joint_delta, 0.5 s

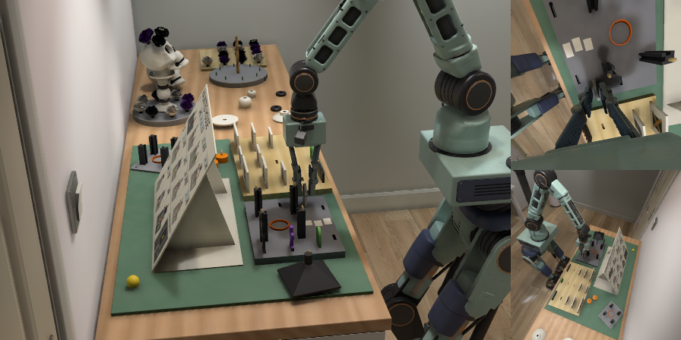R joints -19 21 -18 125 10 36 83, 413 16 75, -1 -1 -100, 100 2 -1, 18. Torso joints 382. Base. Camera 637 1653 918, -6 -90 -43, -100 8 -4

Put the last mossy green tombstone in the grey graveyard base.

R490459486489478550515500 B500500500
